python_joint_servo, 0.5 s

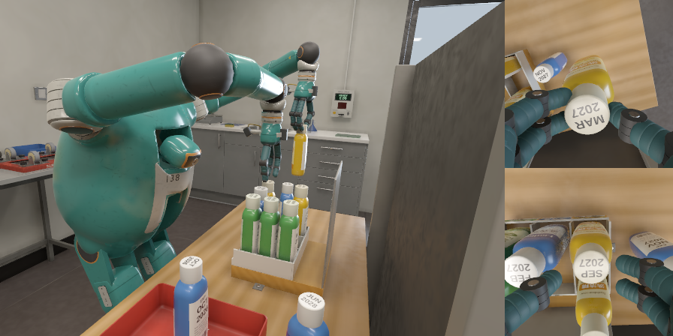R joints 114 29 -79 93 104 -86 -2, 400 63 235, 1 0 -100, 1 100 0, 46, tips 0 -32 145, 12 31 147, -12 31 146. L joints 116 79 -79 99 -67 101 114, 449 280 361, 0 0 -100, 37 93 0, 27, tips 0 23 145, 12 -22 146, -12 -21 146. Torso joints 468. Base. Camera 610 -700 441, -31 92 -23, 94 33 5
right.servo_j([1.988, 0.510, -1.380, 1.630, 1.808, -1.499, -0.036])
right.gripper.move(0.046)
right.move_thumb(0.000, -0.032, 0.145)
right.move_index(0.012, 0.031, 0.147)
right.move_middle(-0.012, 0.031, 0.146)
left.servo_j([2.018, 1.386, -1.376, 1.721, -1.167, 1.754, 1.996])
left.gripper.move(0.027)
left.move_thumb(0.000, 0.023, 0.145)
left.move_index(0.012, -0.022, 0.146)
left.move_middle(-0.012, -0.021, 0.146)
torso.move(0.468)
base.move(0.000, 0.000, 0.000)

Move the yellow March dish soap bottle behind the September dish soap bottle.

right.servo_j([1.946, 0.496, -1.405, 1.645, 1.762, -1.464, -0.022])
right.gripper.move(0.023)
right.move_thumb(0.000, -0.021, 0.146)
right.move_index(0.012, 0.021, 0.147)
right.move_middle(-0.012, 0.021, 0.147)
left.servo_j([2.020, 1.385, -1.375, 1.720, -1.166, 1.757, 1.998])
left.gripper.move(0.012)
left.move_thumb(0.000, 0.008, 0.139)
left.move_index(0.012, -0.009, 0.142)
left.move_middle(-0.012, -0.010, 0.143)
